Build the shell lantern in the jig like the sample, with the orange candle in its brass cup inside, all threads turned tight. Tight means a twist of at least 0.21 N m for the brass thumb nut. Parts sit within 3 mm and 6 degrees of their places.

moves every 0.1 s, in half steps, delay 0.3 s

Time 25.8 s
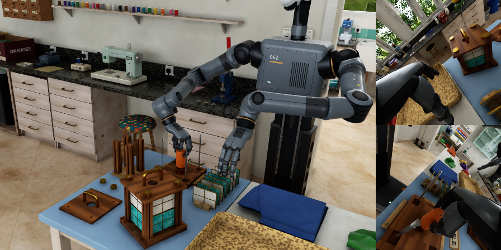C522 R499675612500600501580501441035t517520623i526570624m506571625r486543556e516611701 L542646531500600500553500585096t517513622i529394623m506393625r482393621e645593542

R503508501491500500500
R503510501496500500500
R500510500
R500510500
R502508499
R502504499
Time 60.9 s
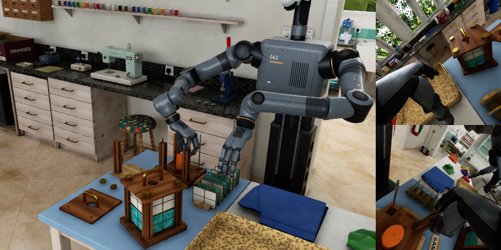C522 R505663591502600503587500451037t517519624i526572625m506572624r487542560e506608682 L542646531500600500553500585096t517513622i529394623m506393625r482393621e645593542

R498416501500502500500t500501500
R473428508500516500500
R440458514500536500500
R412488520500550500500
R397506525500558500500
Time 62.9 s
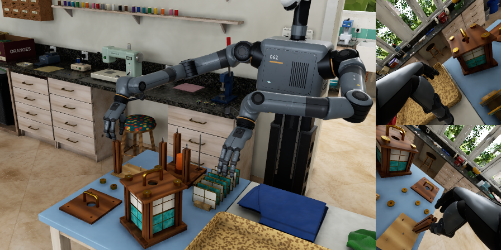C522 R428656609504600500451502413038t517519624i526574625m506574624r487540567e504599689 L542646531500600500553500585096t517513622i529394623m506393625r482393621e645593542

hold
hold
R501510502501502502500
R500522504499502503500
R500532504
R499534503t500503500i500497500m500498500
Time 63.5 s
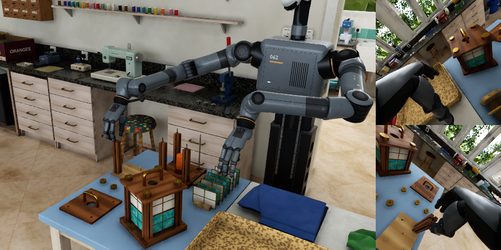C522 R428657609503600501451502413038t517519624i526574625m506574624r487540567e504600688 L542646531500600500553500585096t517513622i529394623m506393625r482393621e645593542

R500526500t500505500i500495500m500495500
R502518499t500505500
Rt500505500i500495500m500495500
Rt500504500i500495500m500495500
Rt500504500i500495500m500495500
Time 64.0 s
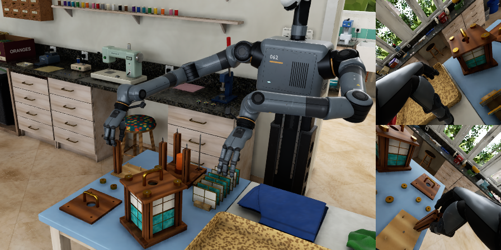C522 R428665610502600500450501413034t517522624i526571625m506572624r487540567e505603688 L542646531500600500553500585096t517513622i529394623m506393625r482393621e645593542

Rt500501500i500495500m500495500
Rt500504499i500498499m500499499
R500500500t501512497i500495498m500496498r500500498
Rt502521494i499493498m500494497r500500497
Rt502521494i499491498m500492497
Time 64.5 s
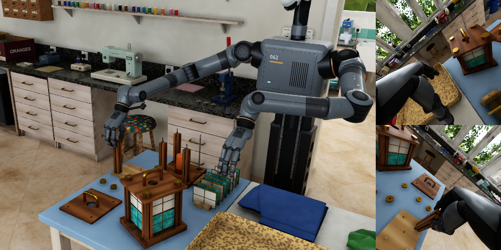C522 R428666610502600500450501413023t517525624i525565625m506565625r487540567e506604688 L542646531500600500553500585096t517513622i529394623m506393625r482393621e645593542

Rt502520494i499489497m500491497r500500497
Rm500490496r500500497
R500496500
R500484500r500500497
R500468500
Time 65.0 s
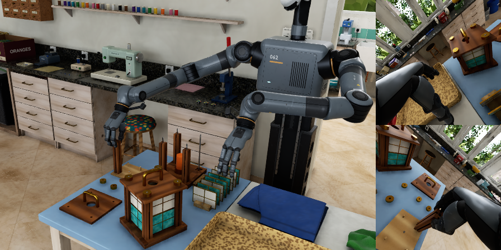C522 R428666610502600500450501413021t517528623i525565625m506565624r487540563e506604687 L542646531500600500553500585096t517513622i529394623m506393625r482393621e645593542

R501454502
R501442502m500491497r500501497
R500422500e490462516
R500406500
R500396500
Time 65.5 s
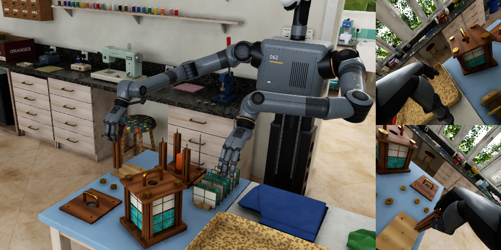C522 R428658610502600500450501413021t517528623i525565625m506565624r487540559e505601689 L542646531500600500553500585096t517513622i529394623m506393625r482393621e645593542

R504394500500498500500r500502499
R516394501500492500500
R529400502500486500500
R553418506502474499500
R578436508502462499500
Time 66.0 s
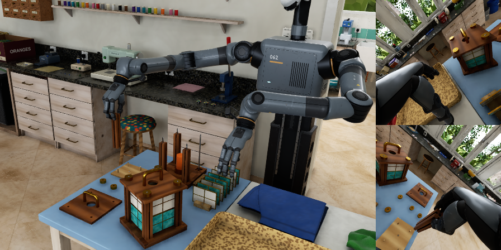C522 R429631610501600500451501413021t517528623i525565625m506565624r486542556e502590693 L542646531500600500553500585096t517513622i529394623m506393625r482393621e645593542

R594460508500454500500
R603482508500448500500
R606496511501446497500
R606500511501446497500
R608502510502446499500
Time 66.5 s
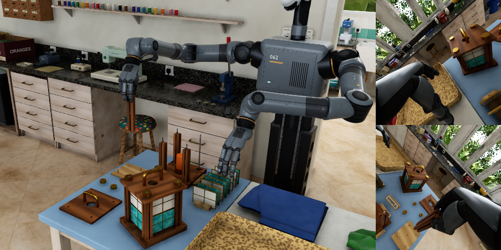C522 R448613611500600501482501402021t517528623i525565625m506565624r486543556e504583701 L542646531500600501553500585096t517513622i529394623m506393625r482393621e645593542

R608502510502446499500
R608502510501446497500e510512513
R608500510501446497500
R608500510502446499500
R608502510502446499500
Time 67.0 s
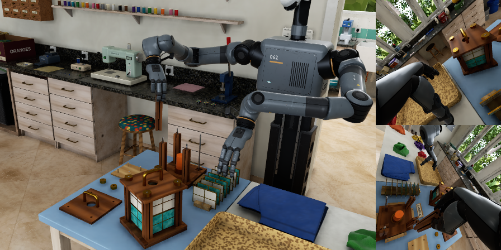C522 R477613614499600501532502405021t517528623i525565625m506565624r486543556e509588708 L542646531500600501553500585096t517513622i529394623m506393625r482393621e645593542

R608502510501448497500
R605502509501448497500
R591504507499454498500
R571506505499464498500e497500493
R541510503501480497500e498500496
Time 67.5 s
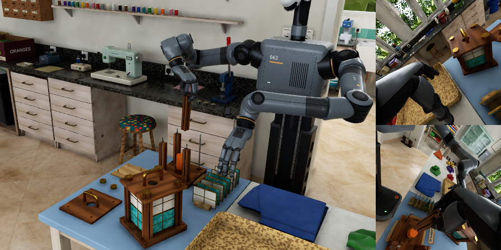C522 R506613617497600502574503433021t517528623i525565625m506565624r486543556e511591710 L542646531500600500553500585096t517513622i529394623m506393625r482393621e645593542

R516514501e501500502
R504510500499498498500
hold
hold
hold
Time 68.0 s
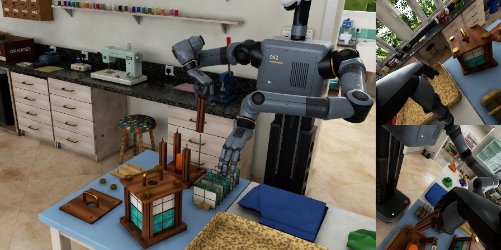C522 R519615618498600501587503451021t517528623i525565625m506565624r486543556e511592709 L542646531500600501553500585096t517513622i529394623m506393625r482393621e645593542

hold
R498502501
R496506502498498496500
R497510503499496494500
R499510503499496494500
R500510500
R500510500
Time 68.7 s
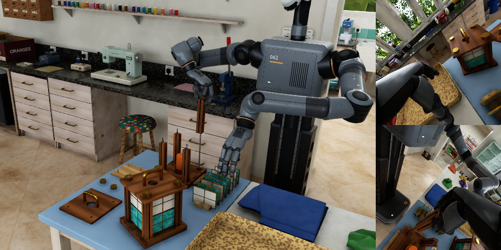C522 R519616618500600500588500452021t517528623i525565625m506565624r486543556e511592709 L542646531500600500553500585096t517513622i529394623m506393625r482393621e645593542

R501510502
R501510502
R500508500
hold
hold
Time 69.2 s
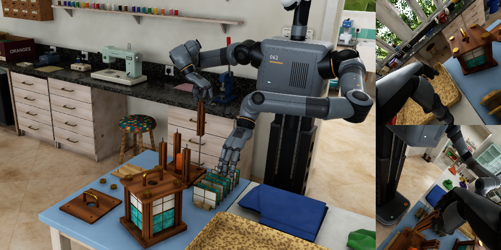C522 R519619618502600500589498454021t517528623i525565625m506565624r486543556e512594709 L542646531500600500553500585096t517513622i529394623m506393625r482393621e645593542

R502502499
R502514499
R501532502
R501556502
R500574500
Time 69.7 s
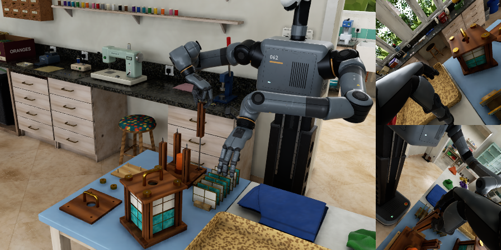C522 R519621618502600500589498454021t517528623i525565625m506565624r486543556e512594709 L542646531500600500553500585096t517513622i529394623m506393625r482393621e645593542

R500582500
R500584500
R502584499
R502582499
R500576500498500501500
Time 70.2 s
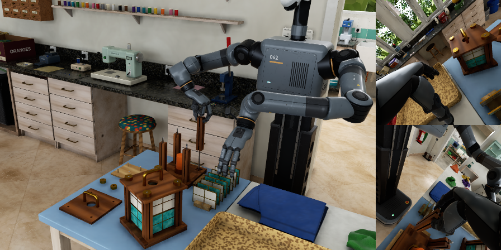C522 R519639618502600500589498454021t517528623i525565625m506565624r486543556e515598711 L542646531500600500553500585096t517513622i529394623m506393625r482393621e645593542

R501566502
R501548502
R500530500
R500516500
R500512500
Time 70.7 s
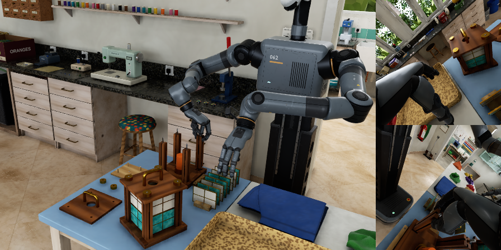C522 R519660618502600500589498454021t517528623i525565625m506565624r486543556e518605711 L542646531500600500553500585096t517513622i529394623m506393625r482393621e645593542

hold
hold
hold
R500500500t501510497i500494498m500495498
R500498500t500499500i500499500m500499500
Ri500501500m500501500
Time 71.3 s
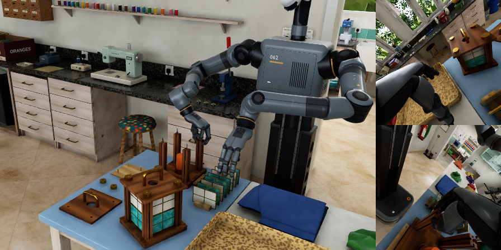C522 R519664618502600500589498454021t517528623i525565625m506565624r486543556e518606710 L542646531500600500553500585096t517513622i529394623m506393625r482393621e645593542

Rt500499500i500502500m500502500
Rt500499500i500502500m500502500
Rt500498500i500503500m500503500
Rt500493500i501506500m500507500r500498504
Rt500494500r500499505 L502500499
R500488500r500499505 L513496499
R500470500t500503500i500498500m500498500r500498508 L525492497
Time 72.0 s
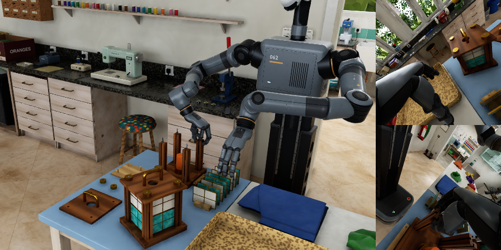C522 R519664618502600500589498454027t516525623i526569625m506568625r486543556e518606710 L542646531500600500553500585096t517513622i529394623m506393625r482393621e645593542

R502444499t500508500i499491500m500491500e491478504 L548482496
R504424500500498500500t500504500i500496500m500497500e487470506 L574474493
R519438494497480499500t501508499i500497499m500497499r500501500 L588470491
R535468484496458500500t500502500i500497500m500497500r500501500 L593468491
R542488476495444502500t500503500i500495500m500495500 L592468489
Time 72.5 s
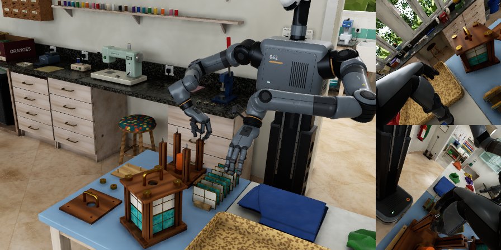C522 R519655618502600499589498454028t516525623i525568625m506569625r487540566e517604711 L550643530500600500553500585096t517513622i529394623m506393625r482393621e651592540

R546498475493438503500t500502500i500496500r500500501 L589468488
R553500472492438501500t500503500i500497500m500496500 L577476491
R561500470494438501500i500498499m500498499 L559486495
R572502465494442501500t501510498i500494499m500495498r500500497 L534498498
R581508456493446499500t500501500i500499500m500499500r500499500 L513508499502500499500
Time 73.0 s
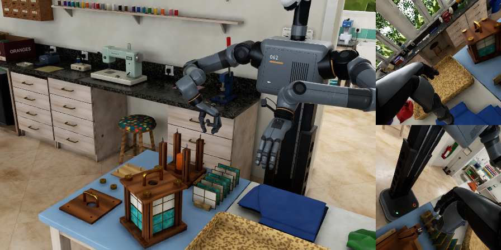C522 R530648612502600495600498498018t517529623i525563624m506564625r487541567e510603701 L575635527499600500553500585096t517513622i529394623m506393625r482393621e676585539

R569532462494446496500t500505499i500498500m500497500r500500499 L502508499
R546562475494442496500t499496501i500503501m500502501r500500501e500516428 L499504498
R523584487494440496500e500508443
R505596498494440496500t500497501r500500501e498500452
R499590503494446496500e501502460
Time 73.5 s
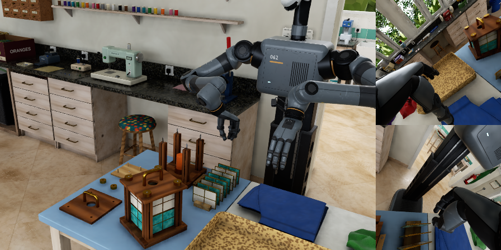C522 R549653602507599491586499552009t517535623i525560624m506560624r487540566e508611678 L581635526500600501553499585096t517513622i529394623m506393625r482393621e685582541

R496576502495456498500e508510470
R501552502497470497500
R501528502497482499500
R501512502498492501500
hold
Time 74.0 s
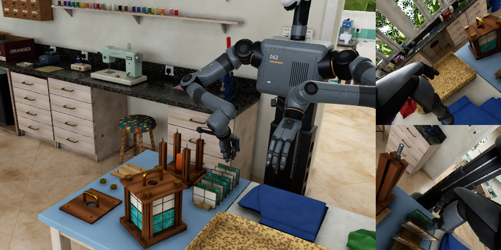C522 R551677601515599492550500586014t517532623i525562625m506562624r487540567e508613665 L581635526500600501553499585096t517513622i529394623m506393625r482393621e685582541

R500500500
hold
hold
R501516497
R501530497498502501500t500503500i500497500m500498500
R502530499t500505500i499495500m500495500
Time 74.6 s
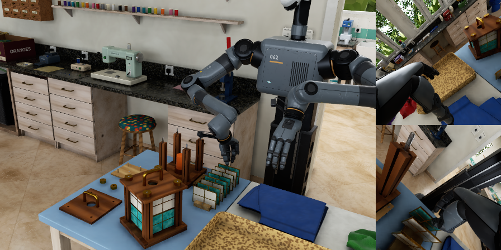C522 R551679602515598492546500589014t517532623i525562625m506562624r487540567e509614663 L581635526500600501553499585096t517513622i529394623m506393625r482393621e685582541

R500522500t500505500i499494500
R500512500t500505500i499494500m500495500
Rt500504500i499494500m500495500
Rt500504500i500495499m500495500
Rt500499500i500499499m500495500
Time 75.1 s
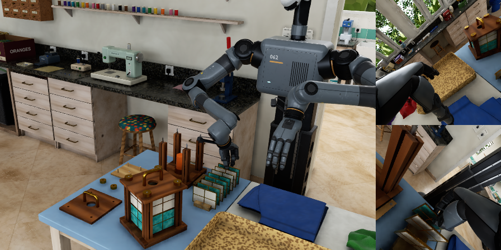C522 R551685601515598491546501589005t517536624i524557625m506558624r487540567e511616663 L581635526500600501553499585096t517513622i529394623m506393625r482393621e685582541

Rt502515495i499491497m500495497r500500499
Rt504530486i499484493m500489493r500500497
Rt506540477i498479490m500484489
Rt506538478r500500497
R500496500t506538478i498478489r500500497
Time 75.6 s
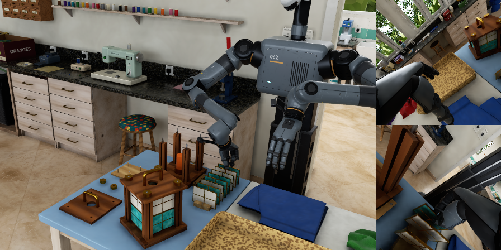C522 R551686601515598491546501589000t517538624i524554625m506553624r487540566e511616663 L581635526500600501553499585096t517513622i529394623m506393625r482393621e685582541

R500484500m500483490r500500497
R500468500500502500500r500500497
R500446500500510500500
R502426499502520499500t507537479r500500497
R500410500502530499500
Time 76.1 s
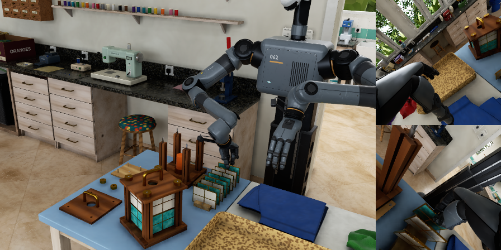C522 R551683601515598491546501589000t516540623i524554625m506553624r487540561e511616663 L581635526500600501553499585096t517513622i529394623m506393625r482393621e685582541

R500400500502538499500
R501394502501540497500r500501498
R501392502501542497500
R498394501503544497500
R489400500503546497500r500502499
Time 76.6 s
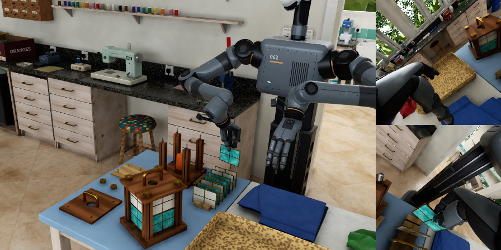C522 R551660601512598488568500574000t516540623i524553625m506553624r487540558e506609669 L581635526500600501553499585096t517513622i529394623m506393625r482393621e685582541

R462426504503554497500
R435454507503562497500
R416478509501566497500
R407494509498566496500
R406500510500566496500
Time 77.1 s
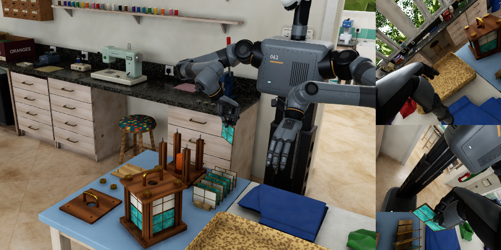C522 R545635602508599485594498535000t516540623i524553625m506553624r486543556e501598680 L581635526500600501553499585096t517513622i529394623m506393625r482393621e685582541

R407502509501564497500
R420504508500556500500
R434506506500546500500
R460510505500526500500
R486514502500510500500
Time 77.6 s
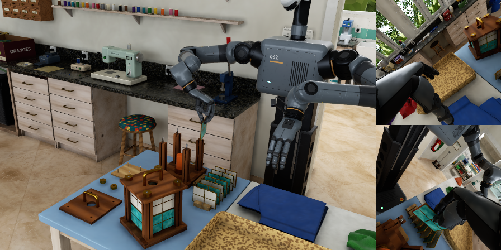C522 R519634605501598483596495474000t516540623i524553625m506553624r486543556e505586701 L581635526500600501553499585096t517513622i529394623m506393625r482393621e685582541

hold
hold
hold
hold
hold
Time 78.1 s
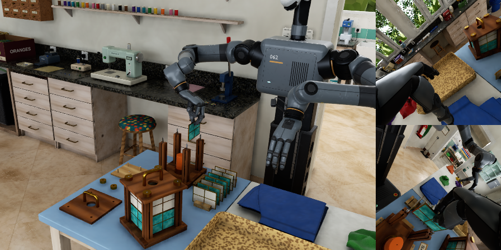C522 R512636605498599483590494457000t516540623i524553625m506553624r486543556e508584707 L581635526500600501553499585096t517513622i529394623m506393625r482393621e685582541

R501508502500502500500
R501518502502506499500
R503524501
R500526500
R500520500
R500512500
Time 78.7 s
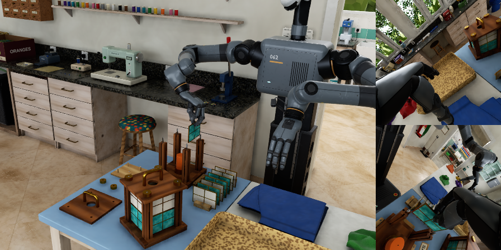C522 R512638606498599484589494455000t516540623i524553625m506553624r486543556e508585707 L581635526500600501553499585096t517513622i529394623m506393625r482393621e685582541

R500506500
hold
hold
R500500500
R500504500
